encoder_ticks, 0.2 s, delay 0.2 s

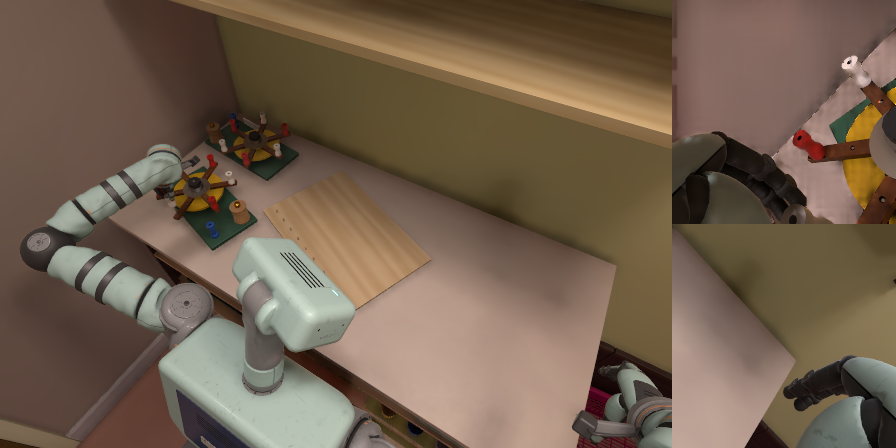R joints -66 89 133 104 156 -124 59, 324 -456 332, 0 0 -100, 100 0 0, 81, tips 13 -10 103, 18 89 104, 3 90 105. L joints 99 130 -76 117 117 -121 141, 365 580 141, 0 0 -100, 2 -100 0, 13, tips 13 -26 104, 20 -51 105, 6 -53 105. Torso joints 112. Base. Camera 25 -220 919, 51 35 -79, 53 -84 -3
1301,3058,3563,3226,3817,641,2719,81,13,-10,103,18,89,104,3,90,105,3178,3529,1179,3384,3374,674,3648,13,13,-26,104,20,-51,105,6,-53,105,112,0,0,2048

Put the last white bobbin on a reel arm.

1301,3058,3563,3226,3817,641,2719,81,13,-10,103,18,89,104,3,90,105,3170,3529,1159,3398,3342,706,3651,0,14,-37,101,19,-46,103,5,-47,103,112,0,0,2048
